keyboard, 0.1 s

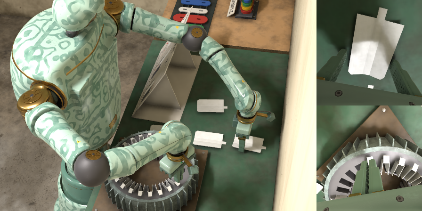R -19 1309 935, 0 100 1, -69 0 -72, 2. L 228 1447 1191, 0 100 -1, -32 -1 -95, 78. Base. Camera 1448, -5 72 69, 100 6 0

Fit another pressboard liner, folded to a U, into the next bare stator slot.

R> z4 L> f2
